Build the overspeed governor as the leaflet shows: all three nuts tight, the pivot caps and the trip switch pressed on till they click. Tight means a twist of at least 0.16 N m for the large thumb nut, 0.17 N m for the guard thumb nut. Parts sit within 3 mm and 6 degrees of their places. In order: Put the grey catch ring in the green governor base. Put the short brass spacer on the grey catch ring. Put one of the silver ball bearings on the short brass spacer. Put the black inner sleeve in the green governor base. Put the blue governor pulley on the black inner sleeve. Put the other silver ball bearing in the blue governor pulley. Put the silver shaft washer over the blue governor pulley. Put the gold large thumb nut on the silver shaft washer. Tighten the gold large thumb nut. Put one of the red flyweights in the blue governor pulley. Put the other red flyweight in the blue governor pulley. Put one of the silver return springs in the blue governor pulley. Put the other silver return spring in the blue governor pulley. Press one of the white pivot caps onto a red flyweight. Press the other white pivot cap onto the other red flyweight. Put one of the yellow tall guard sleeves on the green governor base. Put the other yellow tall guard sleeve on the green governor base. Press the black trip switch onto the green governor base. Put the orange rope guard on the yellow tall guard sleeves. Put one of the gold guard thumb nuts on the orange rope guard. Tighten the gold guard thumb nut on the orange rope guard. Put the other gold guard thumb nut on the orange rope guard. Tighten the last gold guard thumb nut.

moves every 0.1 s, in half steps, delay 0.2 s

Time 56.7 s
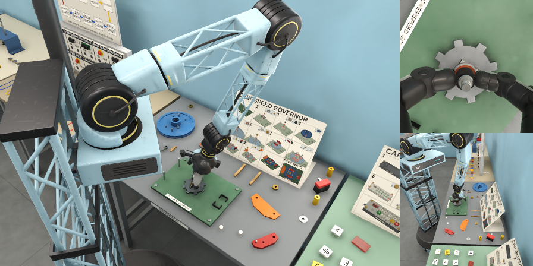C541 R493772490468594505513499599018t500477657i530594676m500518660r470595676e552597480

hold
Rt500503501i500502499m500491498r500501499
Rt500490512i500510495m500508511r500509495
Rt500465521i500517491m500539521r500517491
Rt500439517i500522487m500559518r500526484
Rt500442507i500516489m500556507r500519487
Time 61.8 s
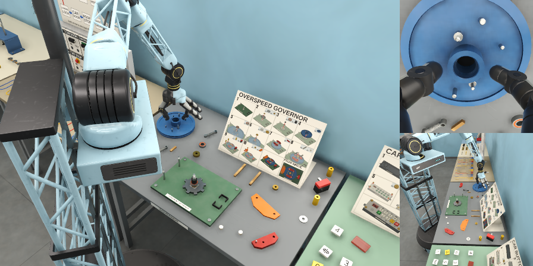C541 R469772592500600500600500504061t500457676i530624657m500541678r470625657e428602549

R499512497e505510502
Re504504502
hold
hold
hold
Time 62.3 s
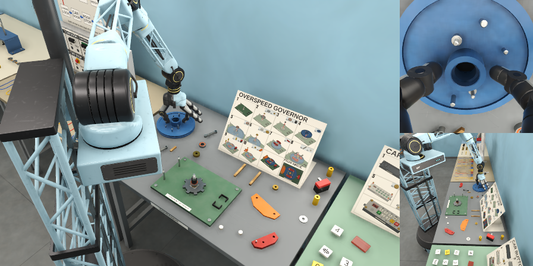C541 R469776592500600500600500504061t500457676i530624657m500541678r470625657e429606550

Rt500503500m500497500
Rt500505500m500495500
hold
Rt500505500m500495500
Rt500505500m500495500
Rt500505500m500495500
Rt500500501m500499500
Rt500507499i500497502m500489498r500498501
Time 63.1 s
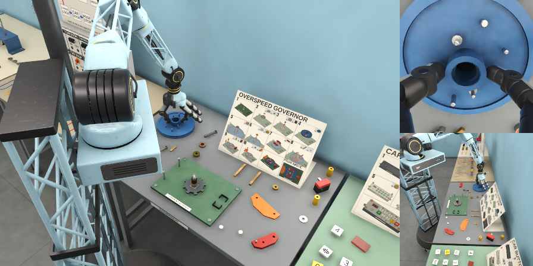C541 R469776592500600500600500504049t500462676i530624657m500535678r470625657e428606550

Rt500514496i500493506m500478493r500495505
R500500500t500520494i500493506m500470490r500493506
Ri500492506m500472490r500492506
Rt500520494i500492506m500470490r500492506
Ri500492506r500492506
Ri500492505r500492505
Ri500492505r500492505
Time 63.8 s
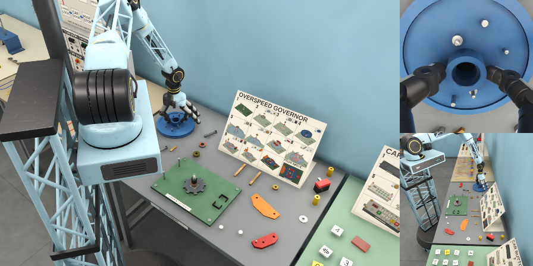C541 R469776592500600500600500504045t500464676i530614665m500533678r470615665e428606550

R500496500i500492505r500492505
R501490498i500492505r500492505
R502482495i500492504r500492504
R508470482498498499500
R514464464
